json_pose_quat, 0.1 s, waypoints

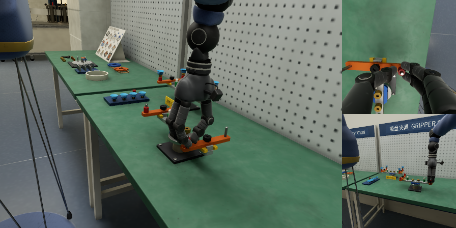R 507 -544 132, -3 -1 -100, -100 -3 3, 9, tips 0 -15 176, 15 14 178, -15 19 178. Base. Camera 152 -1046 446, 46 80 -38, 88 -48 6
{"arm": {"position": [0.507, -0.544, 0.132], "rotation": [0.015, 0.718, -0.696, -0.009], "gripper": 0.009, "thumb": [0.000, -0.015, 0.176], "index": [0.015, 0.014, 0.178], "middle": [-0.015, 0.019, 0.178]}, "base": [0.000, 0.000, 0.000]}

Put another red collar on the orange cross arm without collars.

{"arm": {"position": [0.507, -0.544, 0.148], "rotation": [0.013, 0.717, -0.696, -0.008], "gripper": 0.018, "thumb": [0.000, -0.021, 0.177], "index": [0.015, 0.021, 0.178], "middle": [-0.015, 0.025, 0.178]}, "base": [0.000, 0.000, -0.001]}
